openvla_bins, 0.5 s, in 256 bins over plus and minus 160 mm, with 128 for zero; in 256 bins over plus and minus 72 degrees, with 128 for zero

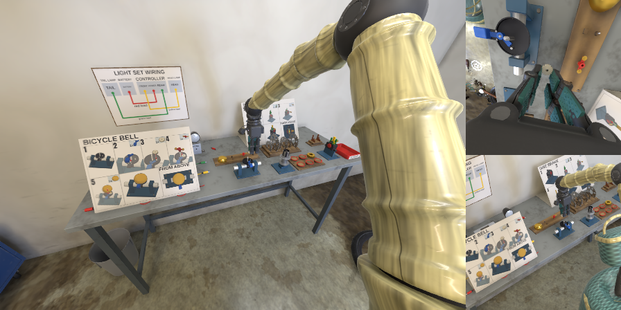R 114 -31 847, 7 85 53, -17 -51 84, 17. Camera 542, 0 -84 -55

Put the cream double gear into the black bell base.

126 145 86 131 108 122 0
